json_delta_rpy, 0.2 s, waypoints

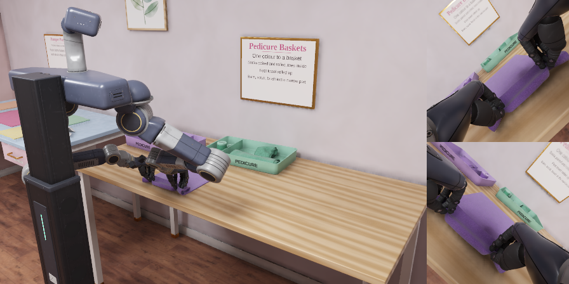R 384 -88 35, 18 3 -98, 97 16 19, 0, tips 16 37 125, 26 50 125, 4 51 126, -13 47 121, -28 49 109. L 382 72 28, 31 -4 -95, -93 18 -31, 0, tips 16 -41 124, 22 -53 126, 4 -49 125, -13 -47 122, -28 -49 110. Base. Camera -721 -1155 751, 75 58 -32, 61 -79 -2

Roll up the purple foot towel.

{"right": {"position": {"x": 4.0, "y": -1.4, "z": 8.2}, "rotation": {"roll": -0.1, "pitch": 2.6, "yaw": 0.0}, "thumb": {"thumb_x": 1.9, "thumb_y": 25.0, "thumb_z": -10.4}, "index": {"index_x": -6.2, "index_y": -13.3, "index_z": -6.0}, "middle": {"middle_x": 0.6, "middle_y": -6.4, "middle_z": -3.2}, "ring": {"ring_x": 0.1, "ring_y": 0.7, "ring_z": 0.3}, "little": {"little_x": 0.1, "little_y": 0.8, "little_z": -0.1}}, "left": {"position": {"x": 1.8, "y": 2.0, "z": 5.1}, "rotation": {"roll": 0.4, "pitch": 3.4, "yaw": 0.3}, "thumb": {"thumb_x": 1.8, "thumb_y": -22.3, "thumb_z": -9.7}, "index": {"index_x": -2.5, "index_y": 17.5, "index_z": -7.0}, "middle": {"middle_x": 0.5, "middle_y": 4.9, "middle_z": -2.5}, "ring": {"ring_x": 0.0, "ring_y": -0.1, "ring_z": -0.1}, "little": {"little_x": 0.1, "little_y": 0.0, "little_z": 0.0}}}
